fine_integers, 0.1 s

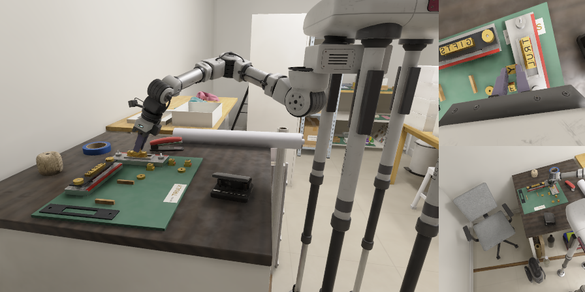R 815 71 87, 43 -4 -90, -9 -100 0, 17. Base. Camera 436 917 404, 10 -94 -33, -99 -11 1
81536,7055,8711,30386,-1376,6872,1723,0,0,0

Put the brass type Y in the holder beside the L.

79911,3684,8917,30492,-836,6705,23,-17,-5,2
